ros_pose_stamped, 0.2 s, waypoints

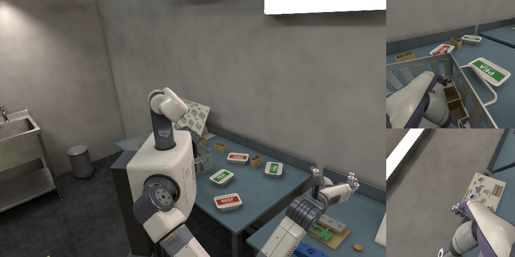R 613 -32 484, 3 100 6, 99 -3 -13, 96, tips 15 -12 123, 21 106 124, 4 106 125, -13 107 122, -28 104 102. L -3 646 64, 34 -43 -84, -77 -63 2, 96, tips 15 11 123, 24 -104 125, 7 -105 125, -10 -41 66, -21 -39 59. Base. Camera 376 -849 1013, -22 89 -41, 97 21 -9
right_pose: {position: {x: 0.6134, y: -0.0321, z: 0.4839}, orientation: {x: -0.524, y: -0.443, z: -0.489, w: 0.539}}
right_gripper: {position: 0.0960}
right_thumb: {thumb_x: 0.0149, thumb_y: -0.0120, thumb_z: 0.1231}
right_index: {index_x: 0.0211, index_y: 0.1056, index_z: 0.1242}
right_middle: {middle_x: 0.0039, middle_y: 0.1063, middle_z: 0.1253}
right_ring: {ring_x: -0.0126, ring_y: 0.1067, ring_z: 0.1216}
right_little: {little_x: -0.0281, little_y: 0.1044, little_z: 0.1022}
left_pose: {position: {x: -0.0032, y: 0.6460, z: 0.0641}, orientation: {x: 0.868, y: -0.408, z: 0.254, w: 0.128}}
left_gripper: {position: 0.0960}
left_thumb: {thumb_x: 0.0146, thumb_y: 0.0107, thumb_z: 0.1235}
left_index: {index_x: 0.0237, index_y: -0.1043, index_z: 0.1246}
left_middle: {middle_x: 0.0065, middle_y: -0.1046, middle_z: 0.1252}
left_ring: {ring_x: -0.0098, ring_y: -0.0407, ring_z: 0.0661}
left_little: {little_x: -0.0215, little_y: -0.0395, little_z: 0.0593}
base: {forward: 0.0000, left: 0.0000, turn_left: 0.000}

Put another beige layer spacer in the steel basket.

left_pose: {position: {x: -0.0033, y: 0.6461, z: 0.0956}, orientation: {x: 0.868, y: -0.408, z: 0.253, w: 0.128}}
left_thumb: {thumb_x: 0.0147, thumb_y: 0.0107, thumb_z: 0.1235}
left_index: {index_x: 0.0236, index_y: -0.1044, index_z: 0.1244}
left_middle: {middle_x: 0.0065, middle_y: -0.1053, middle_z: 0.1251}
left_ring: {ring_x: -0.0098, ring_y: -0.0406, ring_z: 0.0657}
left_little: {little_x: -0.0213, little_y: -0.0395, little_z: 0.0593}
